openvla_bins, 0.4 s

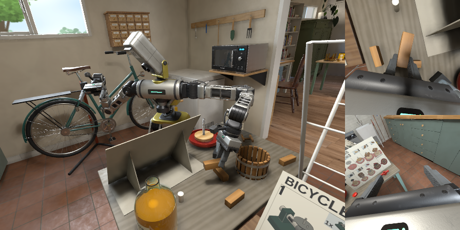R -479 -95 1021, 7 73 -68, -99 10 0, 110. L 194 191 713, -27 93 24, -12 -28 95, 27. Base. Camera 570, -6 -92 -39

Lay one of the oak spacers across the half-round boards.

128 128 128 128 128 128 255 138 92 180 143 182 145 23 128 128 128
